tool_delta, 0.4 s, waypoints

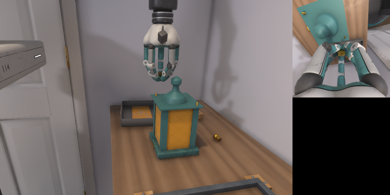R 45 131 559, 0 100 0, -54 0 84, 11, tips 0 -14 146, 14 -5 146, 9 11 147, -8 11 146, -12 -4 146. Base. Camera 342, 0 34 94, 100 -1 0

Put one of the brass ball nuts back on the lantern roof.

R522490504500501500489t500510495i488504493m490484490r507488492l514506492 B500500500
